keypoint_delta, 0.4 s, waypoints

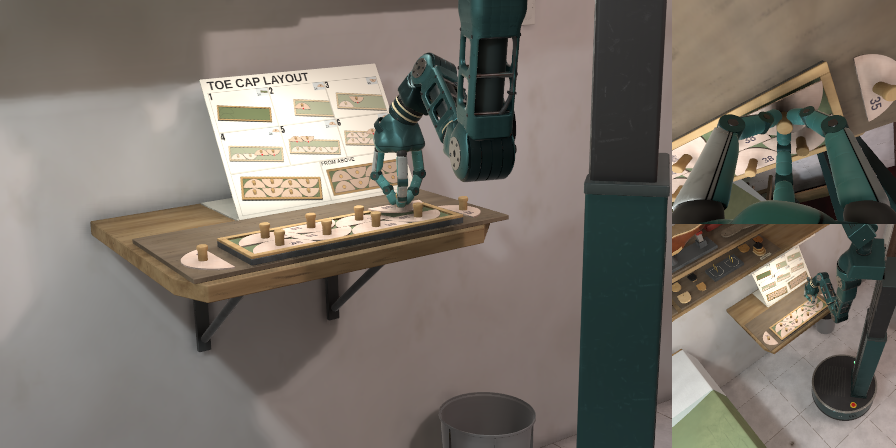R 107 410 1713, 0 100 0, 89 0 -45, 9, tips 0 -12 151, 11 7 152, -12 7 152. Base. Camera 459, -1 26 97, 100 3 0

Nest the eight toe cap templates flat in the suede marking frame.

R499504501486500505517499491t500526483i466483473m535481471 B500500500
